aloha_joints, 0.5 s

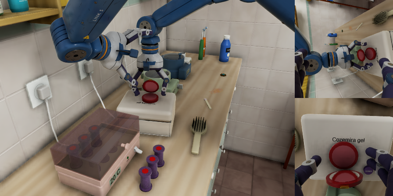R joints 116 -19 54 13 -60 -19, 661 -39 960, -2 6 -100, 87 50 1, 83, tips 0 -51 145, 12 47 147, -12 51 146. L joints 134 12 85 59 -76 -129, 599 90 1138, -1 -91 -41, 0 41 -91, 126, tips 0 75 145, 12 -74 147, -12 -74 147. Torso joints 769. Camera 194 590 1351, 53 -70 -47, -80 -60 -2
[2.346, 0.208, 1.482, 1.037, -1.318, -2.257, 1.00, 0.000, 0.075, 0.145, 0.012, -0.074, 0.147, -0.012, -0.074, 0.147, 2.018, -0.326, 0.941, 0.232, -1.051, -0.339, 0.66, 0.000, -0.051, 0.145, 0.012, 0.047, 0.147, -0.012, 0.051, 0.146, 0.769]

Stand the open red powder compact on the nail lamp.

[2.346, 0.207, 1.484, 1.038, -1.317, -2.258, 1.00, 0.000, 0.075, 0.145, 0.012, -0.074, 0.147, -0.012, -0.074, 0.147, 2.216, -0.299, 1.035, 0.270, -1.163, -0.382, 0.63, 0.000, -0.049, 0.145, 0.012, 0.048, 0.146, -0.012, 0.048, 0.146, 0.769]
